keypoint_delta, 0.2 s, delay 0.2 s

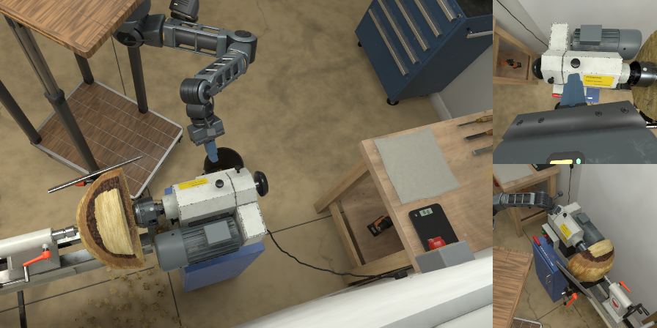R 67 1096 503, 29 82 -50, -86 -1 -52, 0. Camera 2394, 14 91 40, 99 -15 0

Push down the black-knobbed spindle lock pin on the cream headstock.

R519518470503501503495501498
